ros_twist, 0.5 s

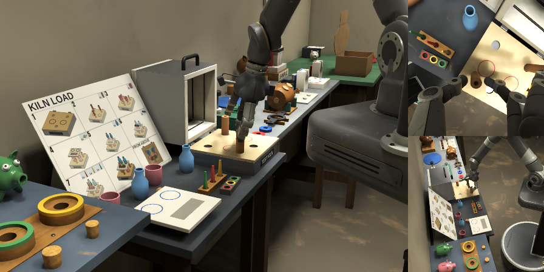R 614 -7 119, 14 16 -98, 89 -46 5, 36, tips 0 -30 176, 30 123 158, 0 28 178, -30 124 157. Base. Camera -431 701 534, 83 -46 -32, -49 -87 0

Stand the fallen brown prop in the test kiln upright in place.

twist: {linear: {x: -0.002, y: 0.000, z: 0.000}, angular: {x: 0.00, y: 0.00, z: 0.00}}
gripper: {position: 0.024}
thumb: {thumb_x: 0.000, thumb_y: 0.013, thumb_z: 0.000}
index: {index_x: 0.000, index_y: 0.000, index_z: 0.000}
middle: {middle_x: 0.000, middle_y: -0.012, middle_z: 0.000}
ring: {ring_x: 0.000, ring_y: 0.000, ring_z: 0.000}
cmd_vel: {linear: {x: 0.000, y: 0.000}, angular: {z: 0.000}}
